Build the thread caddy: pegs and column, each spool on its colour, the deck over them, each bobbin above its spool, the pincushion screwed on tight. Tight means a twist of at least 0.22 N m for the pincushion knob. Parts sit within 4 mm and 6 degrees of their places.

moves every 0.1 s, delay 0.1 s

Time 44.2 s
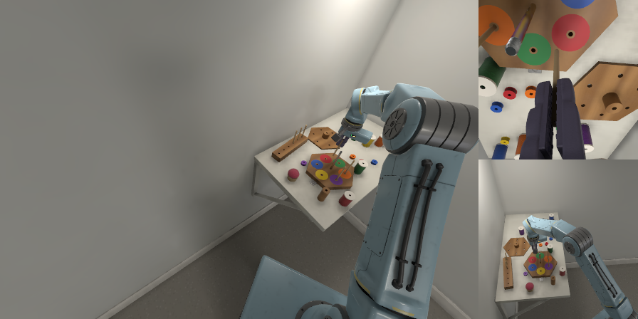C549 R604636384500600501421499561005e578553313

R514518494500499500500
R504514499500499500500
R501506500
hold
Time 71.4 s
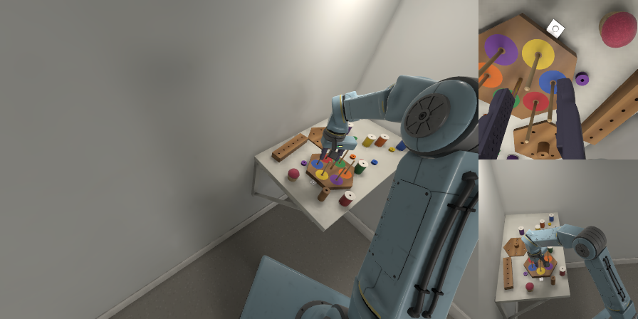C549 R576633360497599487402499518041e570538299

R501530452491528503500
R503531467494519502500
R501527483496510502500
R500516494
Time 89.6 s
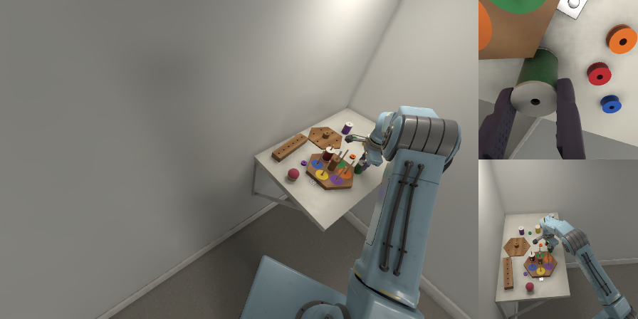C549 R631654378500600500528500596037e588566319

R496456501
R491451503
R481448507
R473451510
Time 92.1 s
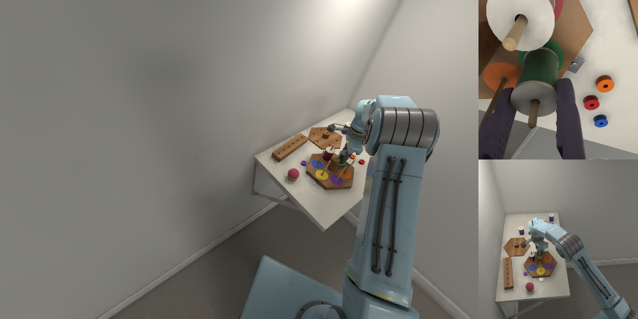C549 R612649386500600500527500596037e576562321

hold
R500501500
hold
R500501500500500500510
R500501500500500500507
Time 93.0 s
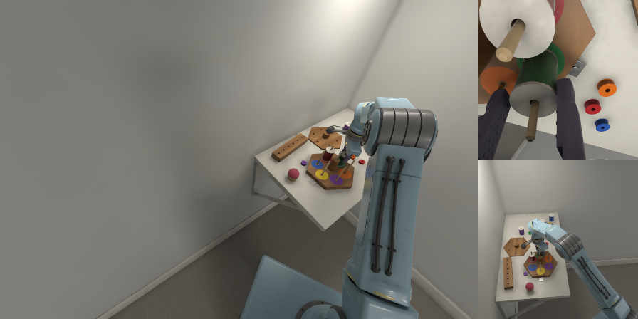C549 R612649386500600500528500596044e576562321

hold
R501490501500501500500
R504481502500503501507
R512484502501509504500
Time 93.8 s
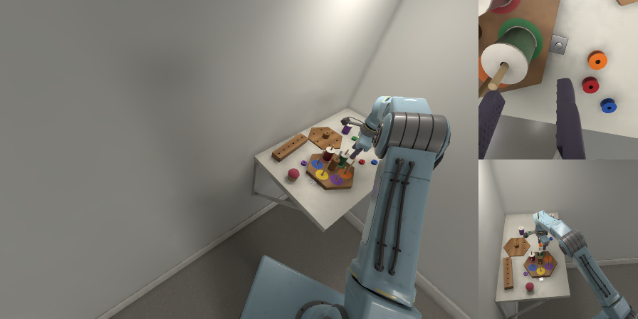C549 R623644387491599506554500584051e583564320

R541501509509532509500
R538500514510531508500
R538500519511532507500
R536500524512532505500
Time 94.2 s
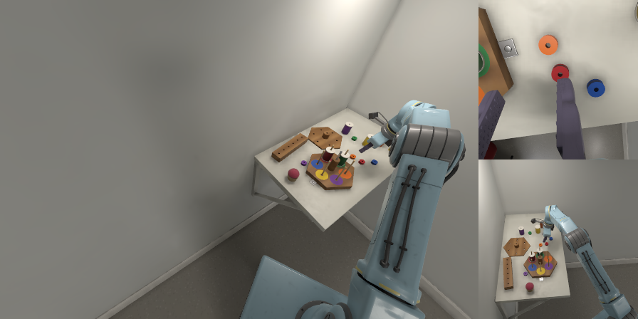C549 R643644393486595528590500543051e598574319

R534499528513531504500
R533499532513532502500
R532500534513531501500
R526500533512528500500
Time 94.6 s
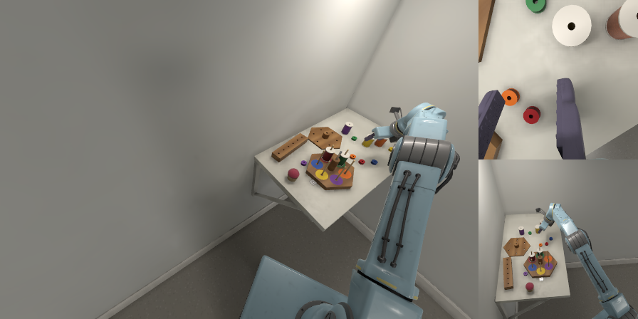C549 R657644406501587548600500497051e602585322

R523502527510523499500
R514509518506515498500
R507516509503508498500
R503511504
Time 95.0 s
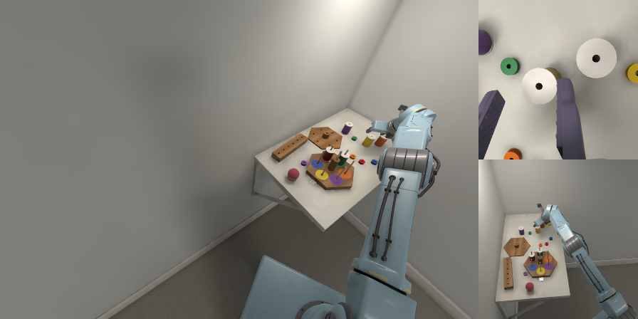C549 R664648414515582555596500473051e603595325

R501504502
hold
hold
R498507500
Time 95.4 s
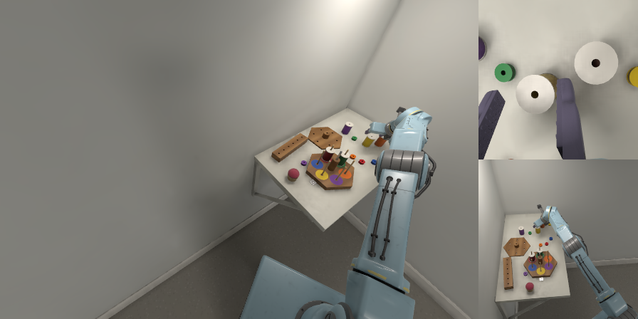C549 R665649414516582555596500472051e604596325

R496514501501500500500
R496515501
R497511501
R498506501
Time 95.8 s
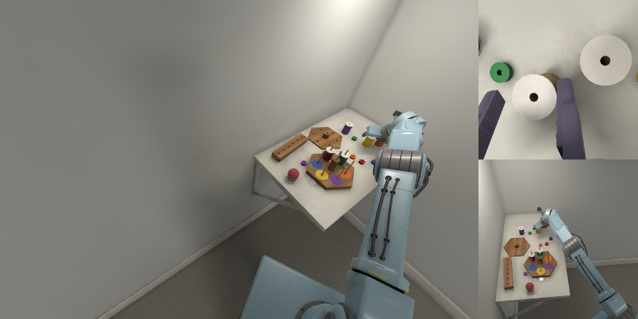C549 R663654415516582555596500472051e603596325

R499503501
hold
R500500499500500500460
R500500500500500500460
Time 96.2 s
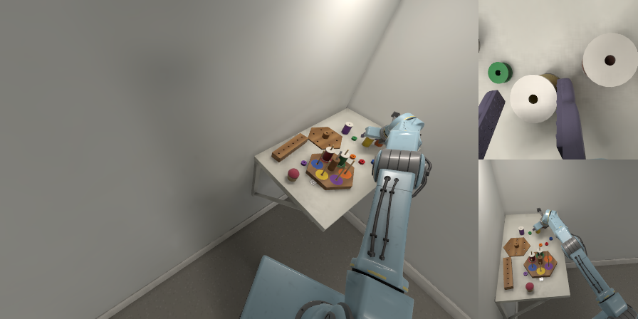C549 R663655415516582555596500472051e602597326

R500500500500500500460
R500500500499500500462
hold
R500500500500500500500
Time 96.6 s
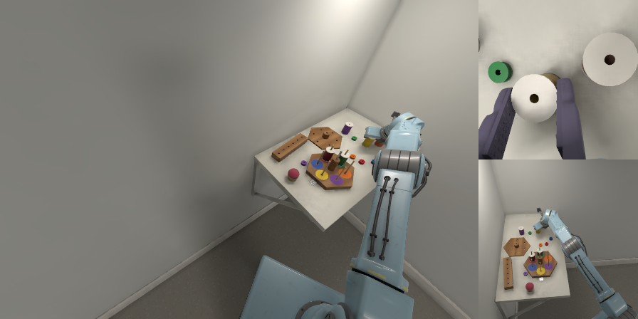C549 R663655415516582555596500472037e602597326

hold
hold
R500488500
R499475499
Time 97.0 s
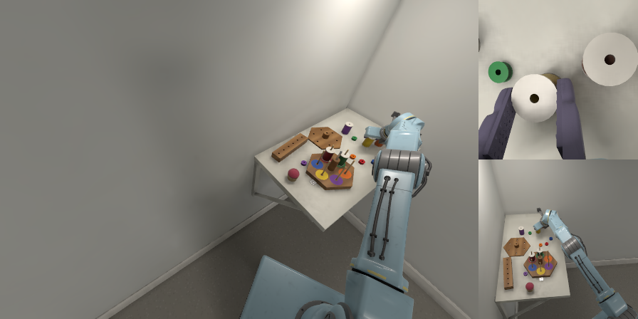C549 R663653415516582555596500472037e602596326

R491467494500499500500
R482469488500498500500
R473473482500496500500
R467478478500495500500
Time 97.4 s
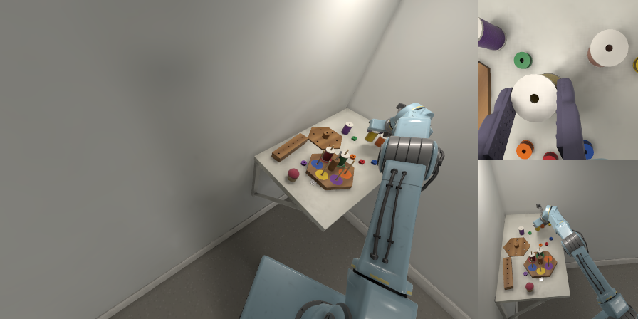C549 R656640410514582556597500476037e595578323

R463478475499495500500
R458476472499494501500e478447474
R456476470499494501500e479450470
R455477469499494501500
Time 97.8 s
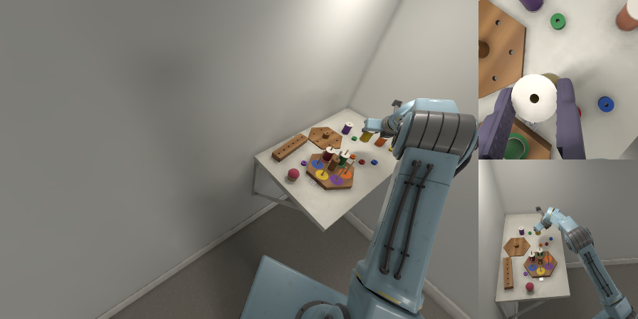C549 R638630398509582557599500484037e585555312

R453479469499494501500
R453481469499493500500
R452483467500493500500
R452486468500493501500
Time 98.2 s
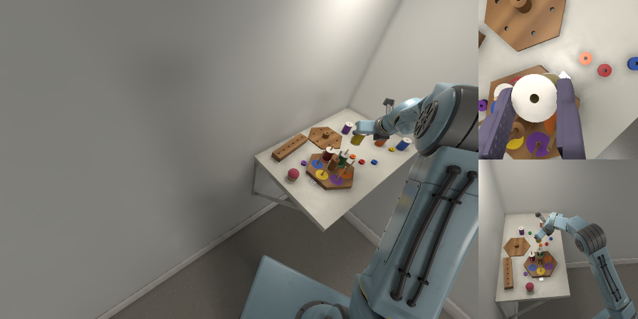C549 R620622386504582557600500493037e578541301

R453488468499493501500
R452489469499494501500
R457495472499495500500
R468505478499495500500
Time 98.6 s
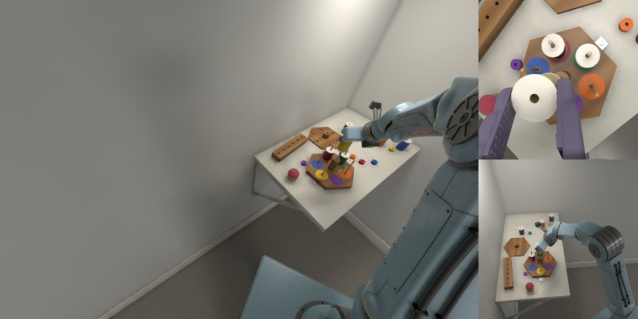C549 R599617373498582557600501502037e569529286

R480515487
R491521494
R497519498
R500511500500499500500
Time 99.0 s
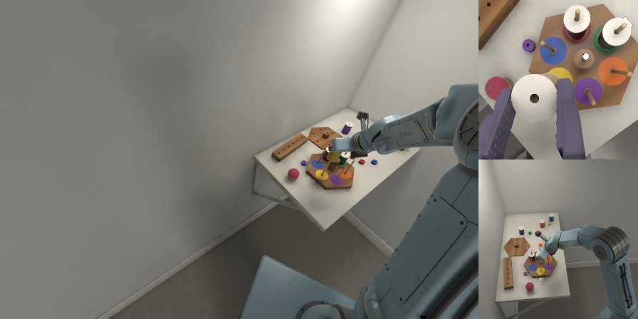C549 R591624367496583556600501506037e568528282

R501503500
R500501500
hold
hold
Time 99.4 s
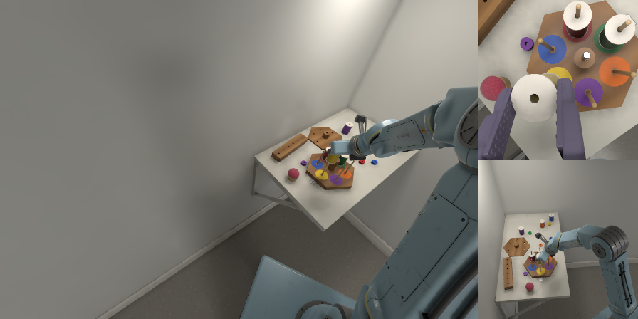C549 R591625367495583556600501507037e569528283

hold
R500502501500501500500
R499505502
R499509501
R500513500
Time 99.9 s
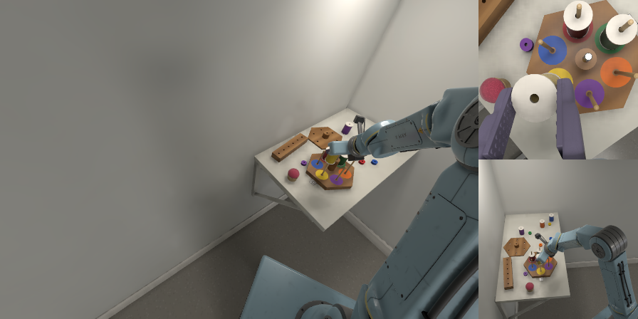C549 R591627368496583556600501506037e569528284

R501519500
R500524500
R500524499e530511506
R501523499e537512503
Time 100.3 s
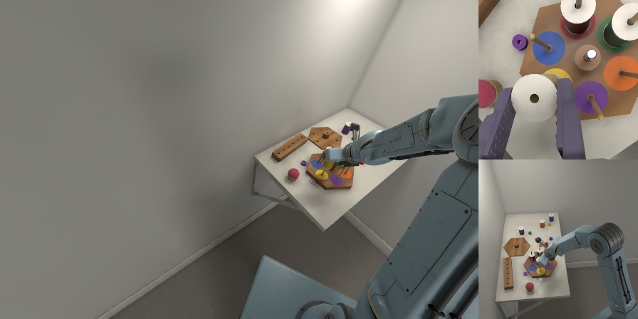C549 R591636368496583556600501506037e575531287

R500521498e520511507
R499518498501500500500e493506514
R498515499
R500512500502500499500
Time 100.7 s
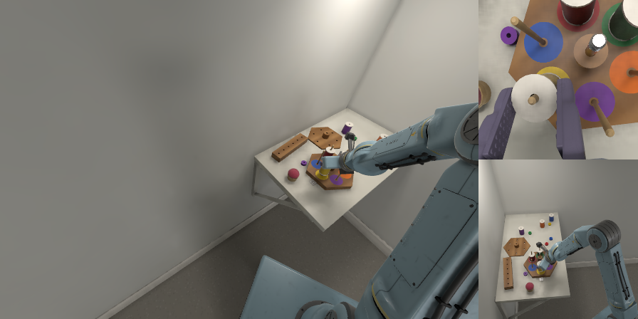C549 R591644367496582557600501506037e582536291

R501512500
R500508501
R501504500
hold
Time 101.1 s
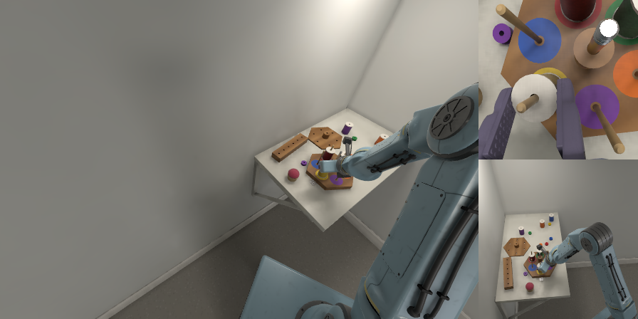C549 R591649367496582558600500506037e578538296

hold
R500501500500500499510
R500501500500500499507
hold
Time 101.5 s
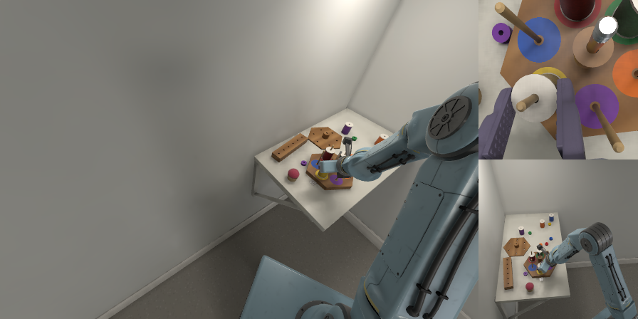C549 R591649367497582558600500506040e577538296

R500500501
hold
hold
hold
R501486500
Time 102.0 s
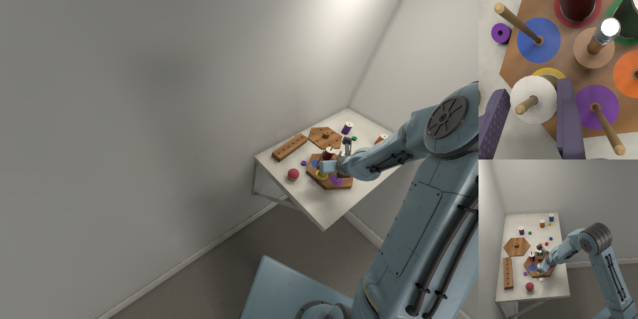C549 R591649367497582558600500506044e577538297

R502474499
R502474499
R501481501
R501484502
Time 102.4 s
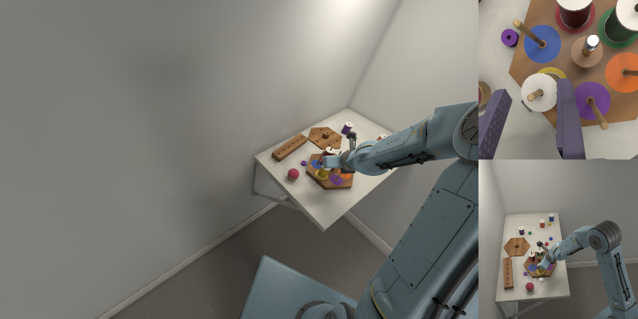C549 R591640367497582558600499506044e582534287

R502483500
R500484501
R504483502500501501507
R515481508501503501500
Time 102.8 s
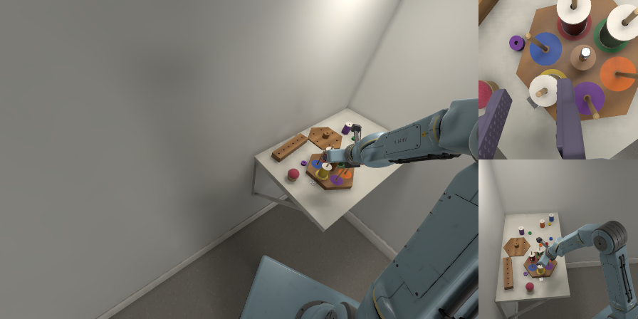C549 R592634367497581558600499506044e578531285

R528480515501504500500
R542488523502506500500
R551498528503507500500
R555504530503507500500
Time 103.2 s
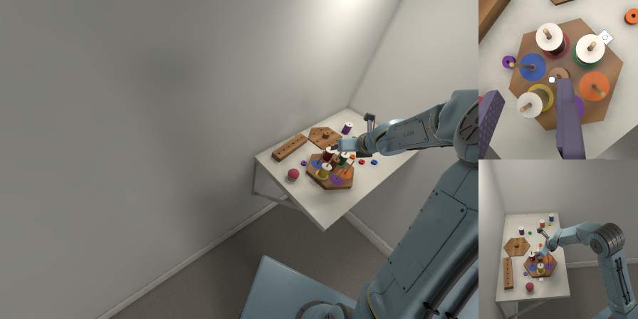C549 R604626374500580559600500500051e575532288

R555505530503507499500
R554506530504508499500
R554507529504508500500
R554510529503507500500
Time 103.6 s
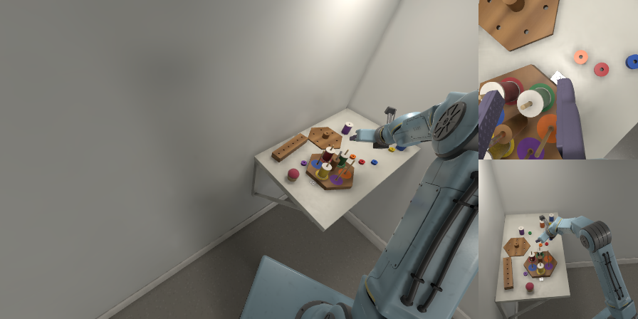C549 R627629387507578563599500488051e584543300

R554512529503507499500
R554515530504508499500
R553516529504508499500
R548516526503507499500
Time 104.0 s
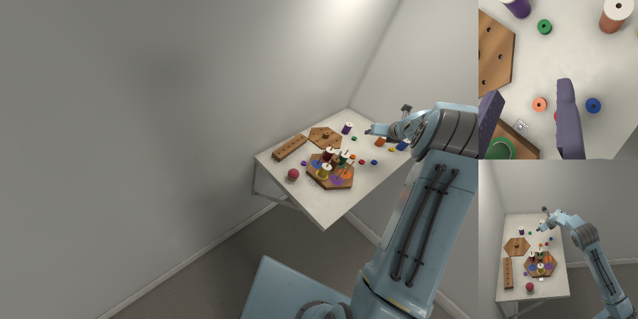C549 R651634399515575564597500477051e594559312

R544514524503506499500
R537512520503505499500
R531512516503504499500
R526510514502503499500
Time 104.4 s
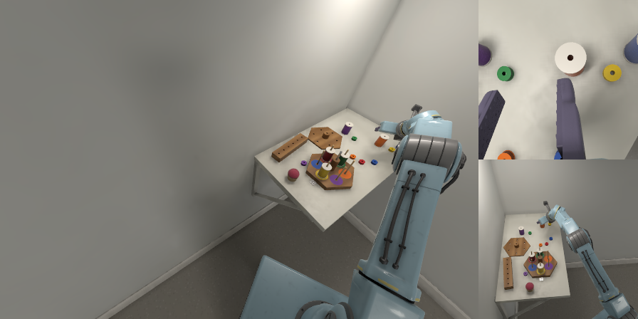C549 R671641410522572565595500468051e605586321

R522511512502503499500
R515517509
R508518505501501500500
R504511502
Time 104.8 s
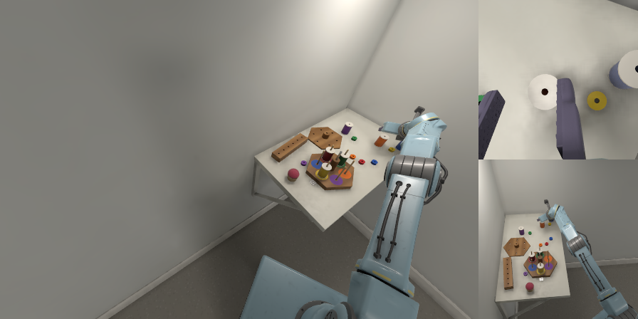C549 R679646414525571566593500465051e610600321

R500503501
hold
R500500500
R500503500
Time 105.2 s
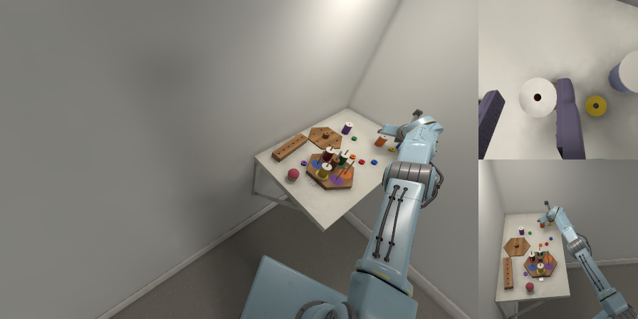C549 R680649415525571566593500464051e612604321

R499509500
R497514501
R497514502
R497510501
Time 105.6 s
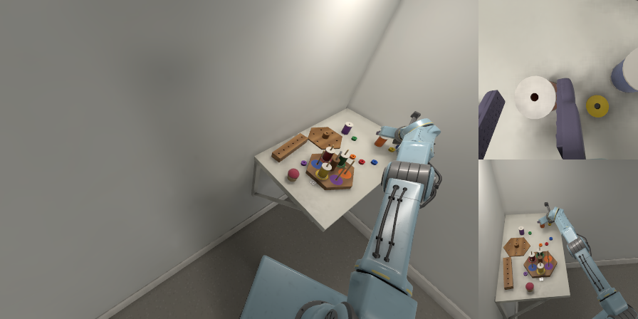C549 R679652415525571566593500464051e611605322

R499506500
hold
hold
R500499500500500499460
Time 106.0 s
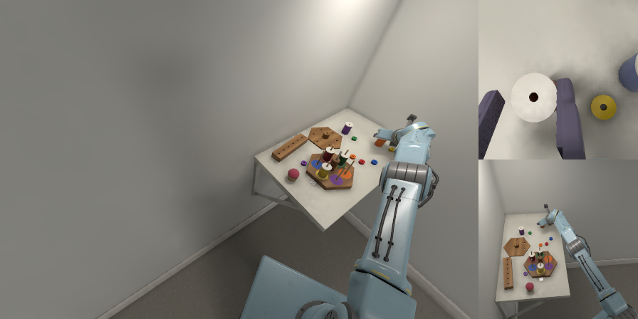C549 R679655415525571566593500464051e611605322

R500499500500500499460
R500500500500500500460
R500501500500500500460
R500501500500500500490
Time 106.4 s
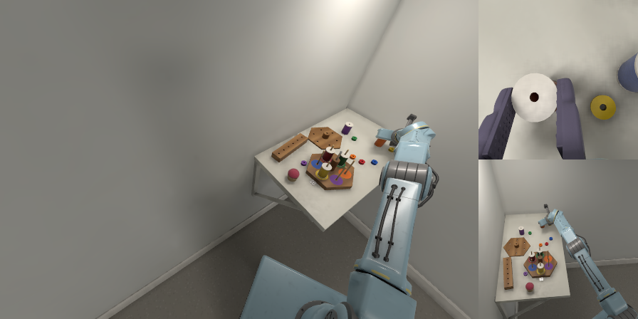C549 R679655415526571566593500464037e611605322

R500501500500500500490
R500501500500500500490
hold
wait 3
R500490499
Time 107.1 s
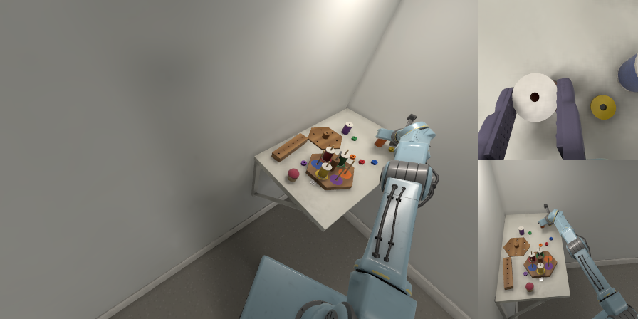C549 R679655415526570566593500464036e611605322

R498481498500499500500
R490478493500496500500
R482485488500492500500
R475486483500490500500
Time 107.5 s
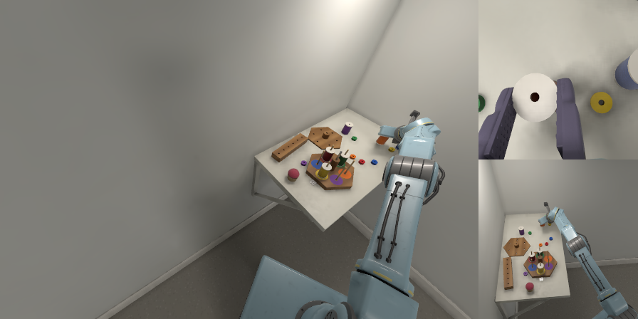C549 R676648413523570567595500468036e608592321

R470485478500487500500
R464483475500484500500
R459481472500482500500
R455479470499481500500
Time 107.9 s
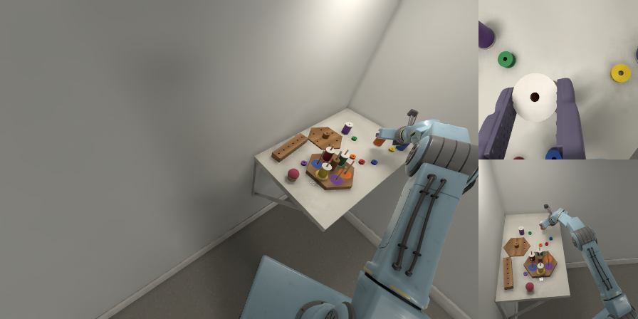C549 R661641403509570571599499489036e607569310

R454479468499480500500
R453479467500480501500
R454479467500480501500
R454479467500480500500
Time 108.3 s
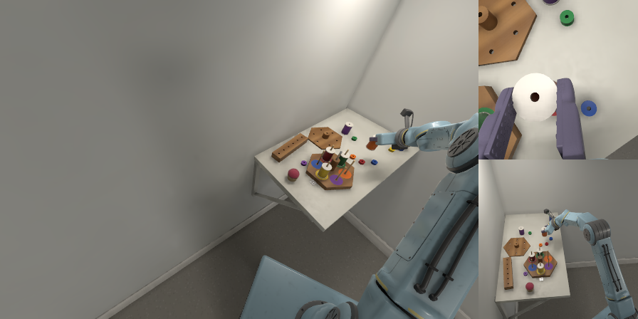C549 R641632390488570571598499518036e604552297

R454479466500479500500
R456480467499480500500
R462484472499483500500e491481478
R470490478499487501500
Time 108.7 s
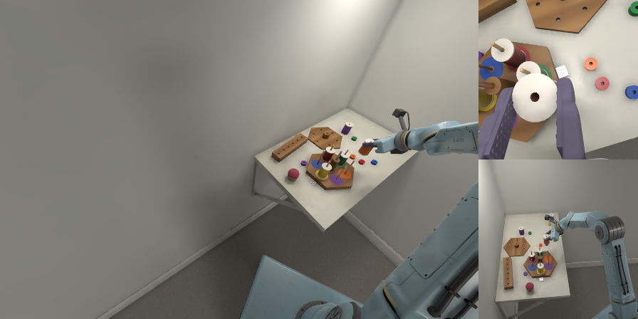C549 R621623376468570564589498546036e599540286

R482501486500491501500
R492510493
R498512498
hold
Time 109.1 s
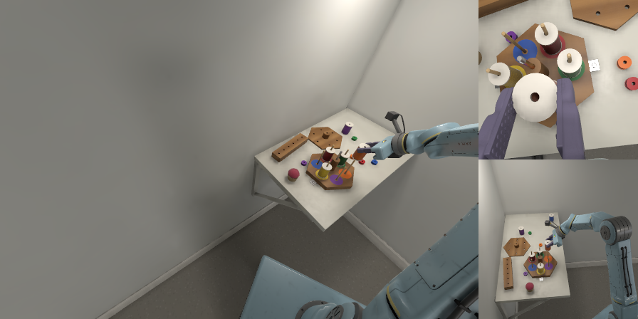C549 R614624370461570560583499555036e599540284

R501502500499499500500
R501500500
R500500500500500500500
hold
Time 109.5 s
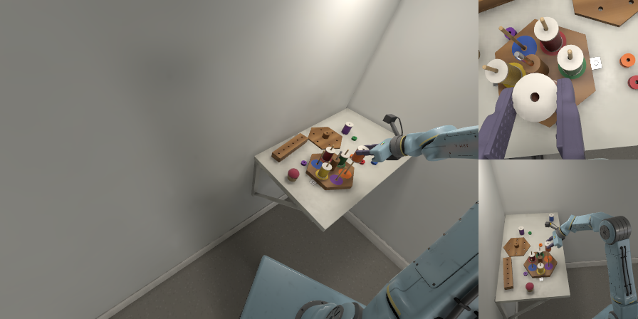C549 R614625370460570559583500556036e599540284

hold
R501503501
R500506501500499501500
R500509501
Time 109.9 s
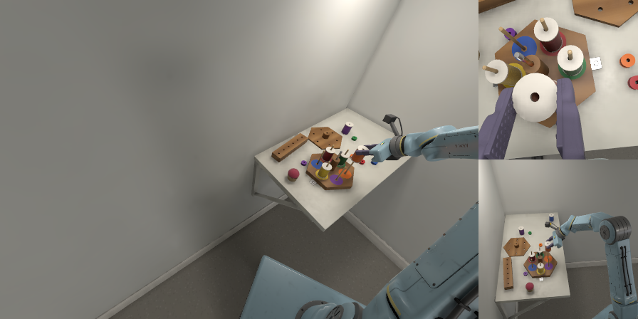C549 R614625370461570560583499556036e600540284

R500512500
R500519500
R500524500
R501527500
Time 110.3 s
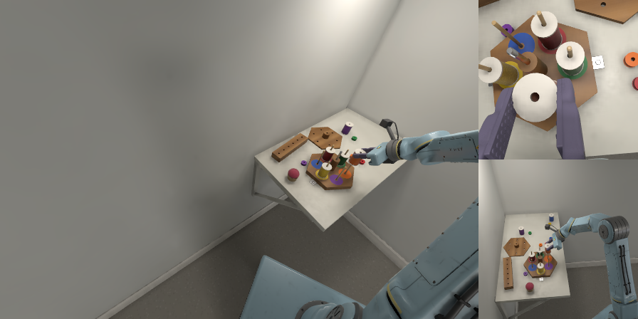C549 R614631371459570559582500557036e602543286

R501527500
R500526500
R500524501499500500500
R500519501
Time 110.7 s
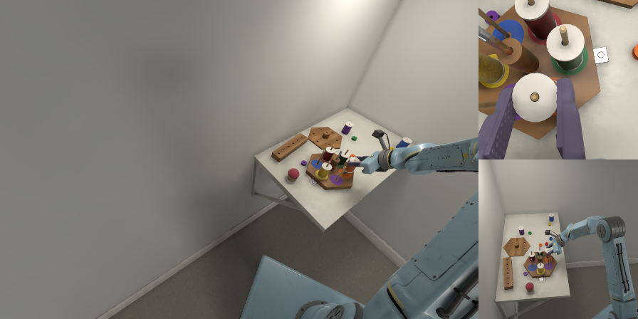C549 R614644371459570559582500557036e608550290

R500513500
hold
R500502500
hold
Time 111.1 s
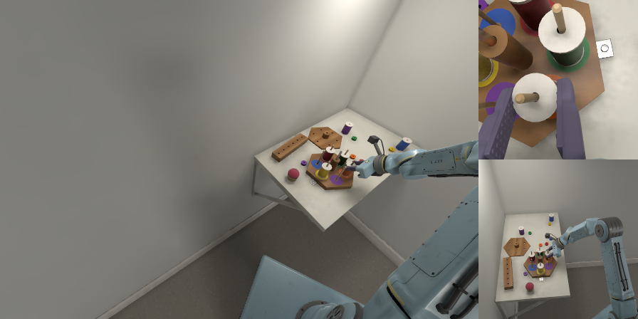C549 R614648371459570559582501557036e610552291

hold
R500500500
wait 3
R500500500500500500510
R500500500500500500508
hold
